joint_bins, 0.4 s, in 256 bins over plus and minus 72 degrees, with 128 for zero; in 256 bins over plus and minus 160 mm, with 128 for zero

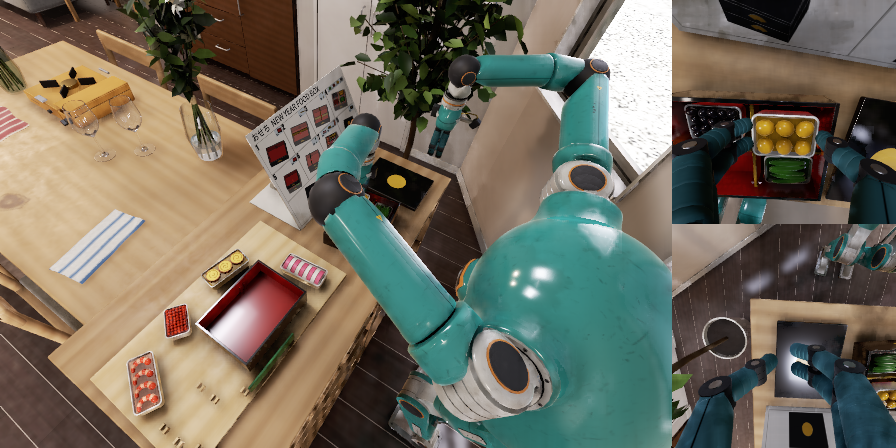R joints 116 101 -77 119 107 -90 -59, 429 -339 144, -1 0 -100, -23 97 0, 13, tips 0 -16 145, 12 15 147, -12 15 147. L joints 133 23 -99 70 -66 76 -8, 522 -88 65, -3 1 -100, 23 -97 -1, 67, tips 0 43 145, 12 -41 146, -12 -41 147. Torso joints 367. Base. Camera 184 463 777, 36 -49 -79, -77 -64 4

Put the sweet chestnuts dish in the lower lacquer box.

128 128 128 128 128 128 128 26 128 128 128 128 128 128 128 128 128 126 127 127 128 127 126 128 136 128 136 129 128 121 129 128 121 129 128 128 128 128
